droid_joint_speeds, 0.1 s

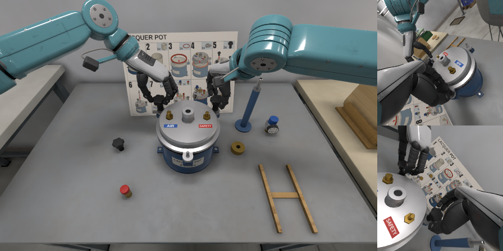R joints 105 35 -91 108 62 -69 59, 557 -83 949, 0 0 -100, 94 34 0, 46, tips 15 17 125, 21 77 125, 4 77 125. L joints 98 30 -81 76 114 -73 -53, 554 86 948, 0 0 -100, 10 100 0, 28, tips 15 -25 124, 21 -68 125, 4 -69 125. Torso joints 229. Base. Head 0 50. Camera 177 0 1278, 64 0 -77, 0 -100 0

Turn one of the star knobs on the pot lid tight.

[0.00, -0.01, 0.00, -0.03, 0.00, 0.01, -0.02, 0.52, 0.000, 0.000, 0.000, 0.000, 0.000, 0.000, 0.000, 0.000, 0.000, 0.00, 0.00, 0.00, -0.01, 0.00, 0.00, 0.00, 0.86, 0.000, 0.000, 0.000, 0.000, 0.000, 0.000, 0.000, 0.000, 0.000, 0.000, 0.000, 0.000, 0.00, 0.00, 0.00]
